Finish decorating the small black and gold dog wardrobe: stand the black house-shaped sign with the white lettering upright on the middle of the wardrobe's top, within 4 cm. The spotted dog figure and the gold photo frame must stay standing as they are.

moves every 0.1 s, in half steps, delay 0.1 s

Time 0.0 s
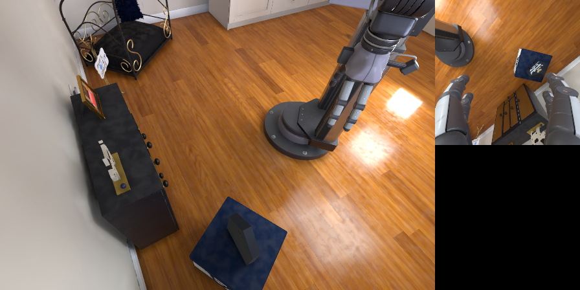C555 R582600352500600500468500405126t518426647i518574647m482574647r482426647e591538376

hold
R494500493499502497500t500506500i500494500m500494500r500506500
R486500486498506493500t500512500i500489500m500489500r500511500
R473500475496512488500t500511500i500489500m500489500r500511500
R465498468493516485500t500509499i500490499m500490499r500511499
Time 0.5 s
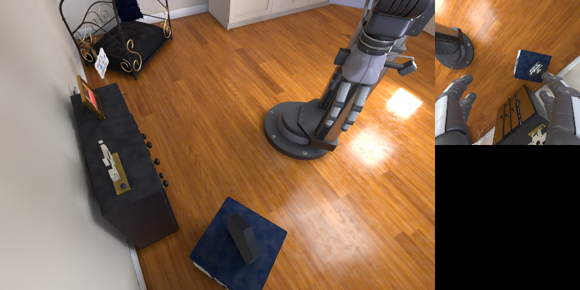C555 R580600350503600499465500406114t518435647i518565647m482565647r482435647e588538375

R457496461491520479500t500506500i500489500m500489500r500511500
R451492454489522477500t500505500i500489500m500489500r500511500
R446490450488522476500t500506500i500489500m500489500r500510500
R445486447486524475500t500507500i500496500m500496500r500504500
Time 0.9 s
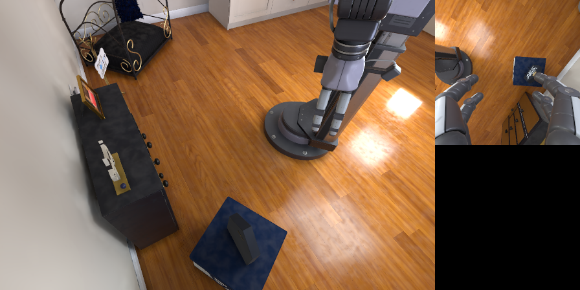C555 R570598341518598490451500413093t518443647i518553647m482553647r482448647e573538370

R449484449485524477500t500508500i500496500m500496500r500504500
R448482451484524479500t500499500i500495500m500495500r500505500
R446478450482524479500t500508500i500479498m500479498r500520498
R446476450482524479500t500501500i500499500m500499500r500501500
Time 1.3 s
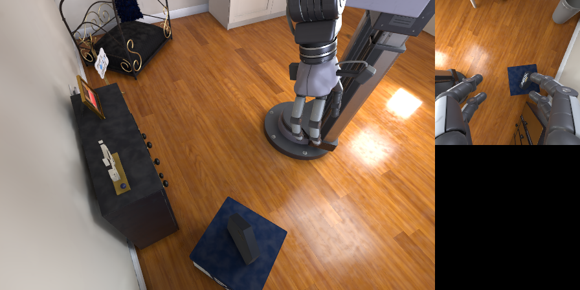C555 R559594330531592474436500423081t518449647i518546647m482546647r482454647e555538367

R448474451482524480500t500508500i500495500m500495500r500505500
R448470451479524482500t500500499i500510501m500510501r500490501
R450468451478524483500t500500499r500494500
R448466451478526483500t500498500i500506500m500506500
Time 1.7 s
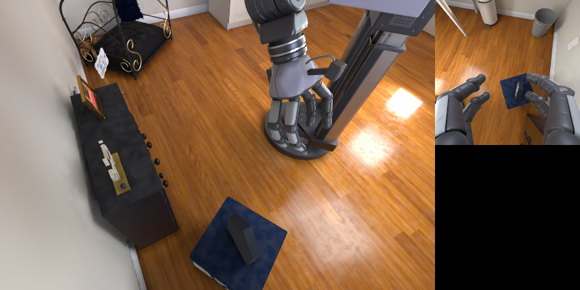C555 R547588318537581456424500436072t518455646i518542647m482543647r482457647e541538366

R454466453478524483500
R458468459481520487500
R466472466483516489500
R472476472486514493500
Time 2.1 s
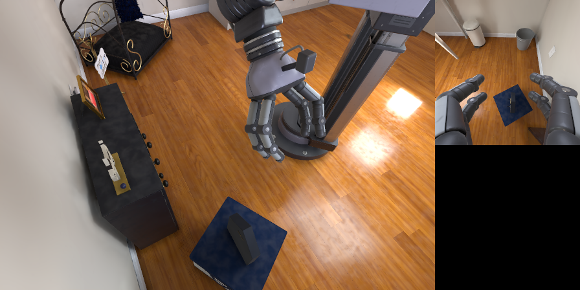C555 R537581308537570439414501449078t518453647i518547647m482547647r482453647e531538366

R478480479489510496500
R484486486493508497500
R492492493494504498500
R497496497498502499500
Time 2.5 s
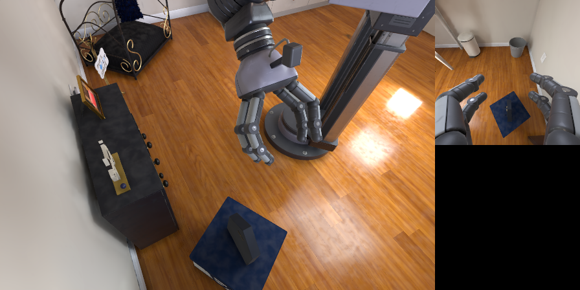C555 R533577304535563431411500455078t518453647i518547647m482547647r482453647e527538366

hold
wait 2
R500502500
R500506500e500506500
R500514500e499514502
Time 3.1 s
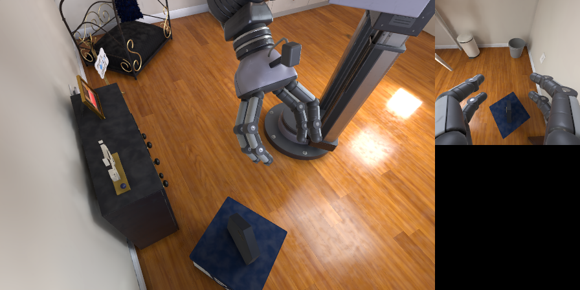C555 R532577304534563431410500456078t518453647i518547647m482547647r482453647e527538366

R500522500e499522502
R500526500e499528502
R500532500e499532502
R500540500e500538500
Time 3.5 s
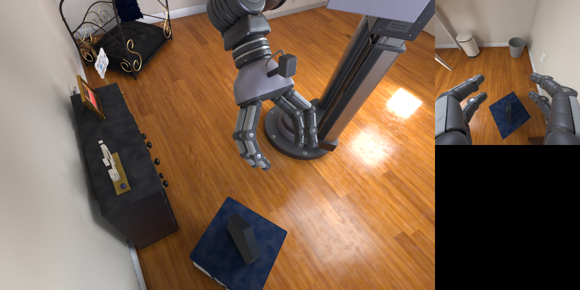C555 R532582304534563430410500456078t518453647i518547647m482547647r482453647e527542366

R500546500e500544500
R500550500e501544498
R500554500e501544496
R500556500e501544496
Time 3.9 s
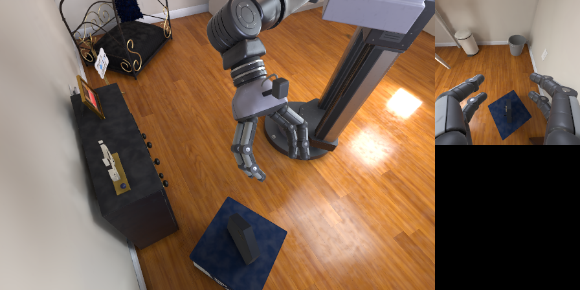C555 R532592304534564431410500456078t518453647i518547647m482547647r482453647e527551366

R500552500e501544498
R500552500e500544500
R500550500e500544500
R500548500e500544500
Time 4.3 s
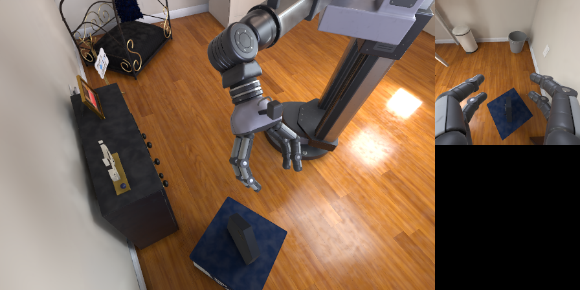C555 R532602304534565432410500456078t518453647i518547647m482547647r482453647e527561365

R500552500e500544500
R500552500e500544500
R500550500e500544500
R499552502e500544500
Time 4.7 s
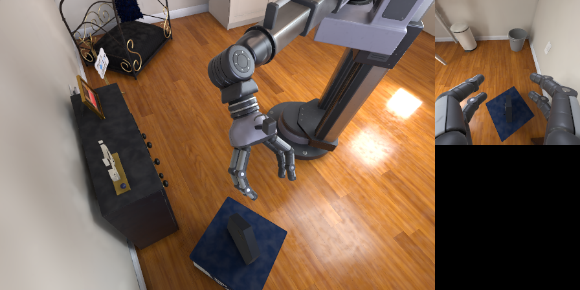C555 R532611304534565432410500456078t518453647i518547647m482547647r482453647e527571365

R500548500e499544502
R500548500e500544500
R500550500e500544500
R500552500e501544498
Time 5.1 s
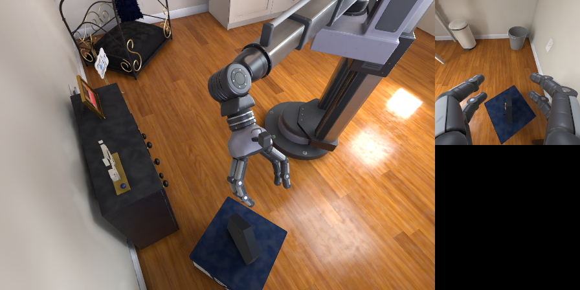C555 R532622304534564431410500456078t518453647i518547647m482547647r482453647e527581365

R500552500e501544498
R500550500e500544500
R500550500e500544500
R500550500e500544500
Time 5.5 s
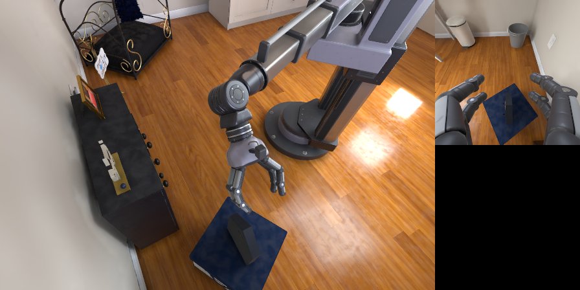C555 R532632304534564431410500456078t518453647i518547647m482547647r482453647e527592365

R500550500e500544500
R500550500e500544500
R500550500e500544500
R500552500e501544498
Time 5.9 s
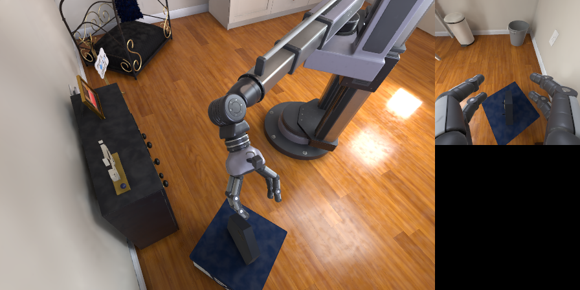C555 R532642304534564431410500456078t518453647i518547647m482547647r482453647e527601365

R500552500e500544500
R500552500e500544500
R500550500e500544500
R500548500e500544500
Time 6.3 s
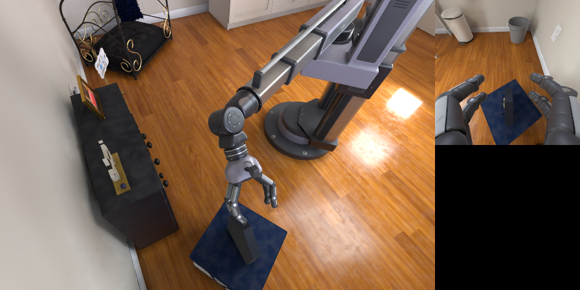C555 R532653304534565432410500456078t518453647i518547647m482547647r482453647e528611365

R500550500e500544500
R500552500e500544500
R500548500e500544500
R500550500e500544500
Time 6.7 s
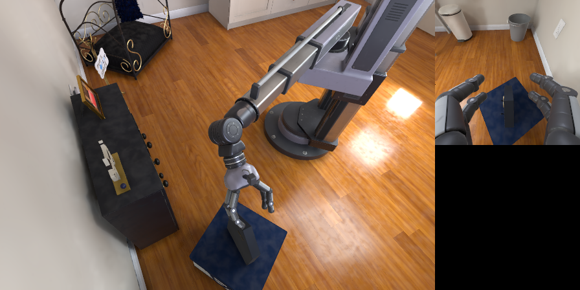C555 R532662304534564431410500456078t518453647i518547647m482547647r482453647e528621365

R500550500e500544500
R500548500e499544502
R500540500e499544504
R500532500e499536504
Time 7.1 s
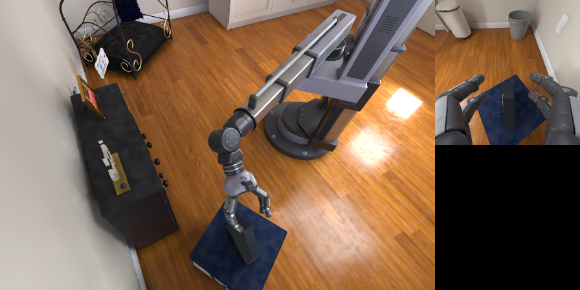C555 R532672304534564431410500456078t518453647i518547647m482547647r482453647e527632365

R500522500e499524502
R500514500e499516502
R500508500e499508502
hold
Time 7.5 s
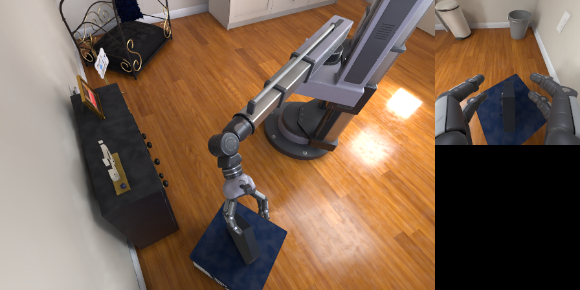C555 R532677304534563430410500456078t518453647i518547647m482547647r482453647e527638366

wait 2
R500506500e500506500
R500516500e500516500
R500530500e500530500
R500542500e500538500
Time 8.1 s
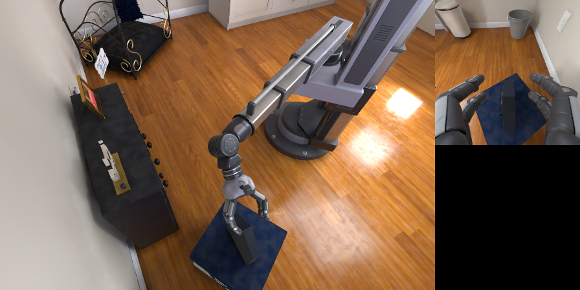C555 R532678304534563430410500456078t518453647i518547647m482547647r482453647e527639366

R500552500e501544498
R500556500e501544496
R500554500e501544496
R500552500e501544498
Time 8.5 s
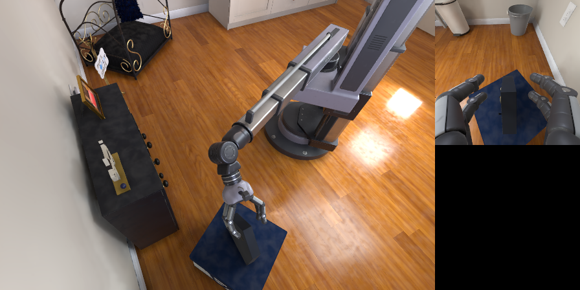C555 R532688304534564431410500456078t518453647i518547647m482547647r482453647e527649365

R500550500e500544500
R500550500e500544500
R500552500e500544500
R500550500e500544500
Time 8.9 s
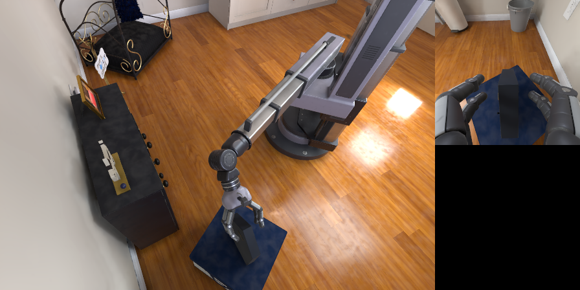C555 R532698304534564431410500456078t518453647i518547647m482547647r482453647e528659365

R500550500e500544500
R499550502e500544500
R500548500e498544499
R500542500e497544501
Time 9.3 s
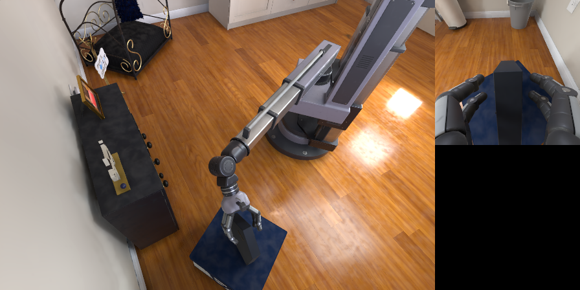C555 R532708304534564431410500456078t518453647i518547647m482547647r482453647e528669365

R500532500e497538503
R500516500e497518501
R500502500
hold
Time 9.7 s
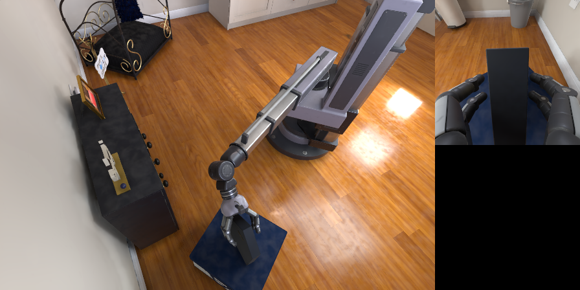C555 R532715304534563430410500456078t518453647i518547647m482547647r482453647e527676366

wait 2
Rt500504500i500497500m500497500r500504500
Rt500506500i500495500m500495500r500505500
Rr500505500
Rt500505500i500495500m500495500r500505500
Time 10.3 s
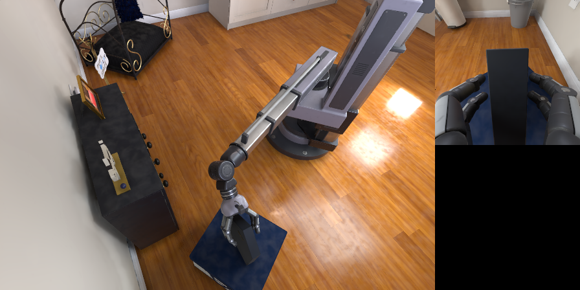C555 R532715304534563430410500456072t518456647i518545647m482545647r482456647e527676366

Rt500505500i500495500m500495500r500505500
Rt500505500i500495500m500495500r500505500
Rt500505500i500495500m500495500r500505500
Rt500505500i500495500m500495500r500505500
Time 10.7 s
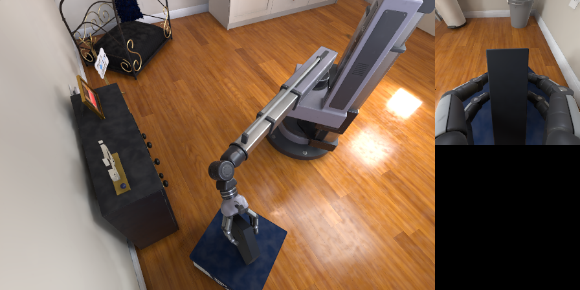C555 R532715304534563430410500456062t518462647i518540647m482540647r482461647e527676366

Rt500505500i500495500m500495500r500505500
Rt500505500i500495500m500495500r500505500
Rt500505500i500495500m500495500r500505500
Rt500505500i500495500m500495500r500505500
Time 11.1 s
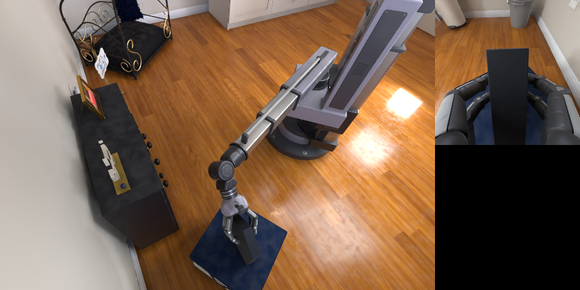C555 R532715304534563430410500456051t518468647i518534647m482534647r482466647e527676366

Rt500505500i500494500m500494500r500505500
Rt500505500i500494500m500494500r500505500
Rt500505500i500494500m500494500r500505500
Rt500505500i500494500m500494500r500505500
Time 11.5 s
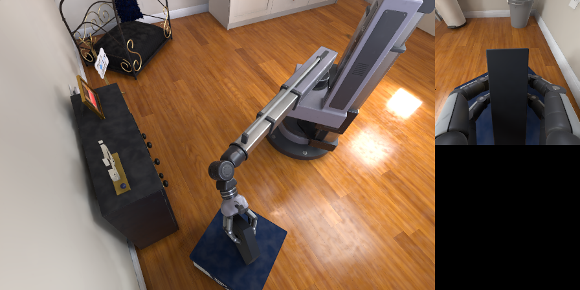C555 R532715304534563430410500456038t518474647i518528647m482528647r482472647e527676366

Rt500505500i500494500m500494500r500505500
Rt500500499i500499500m500499500r500505500
Rt500500499i500500499m500500499r500502500
Rt500510497i500486495m500486495r500511496
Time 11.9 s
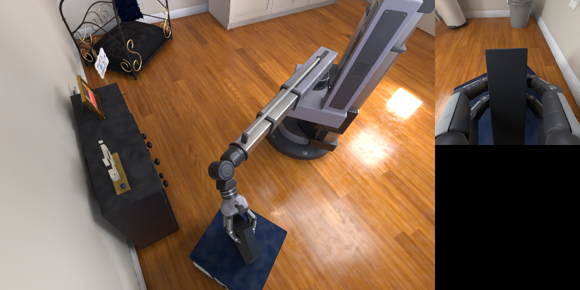C555 R532715304534563430410500456032t518477647i518525648m482525648r482477647e527676366

Rt500520493i500471488m500471488r500525489
Rt500528487i500460480m500460480r500538480
Rt500528487m500460480
Rm500462480
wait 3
R500494500
R500486500e498486499
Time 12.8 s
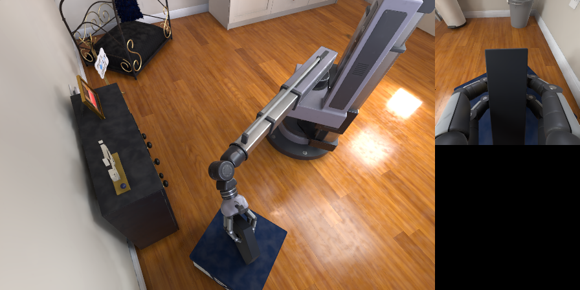C555 R533715304534563430410500456027t518479646i518522646m482522646r482479646e527676366

R500476500e498478499
R499468502e497470501
R499458502e497462501
R500452500e497456501
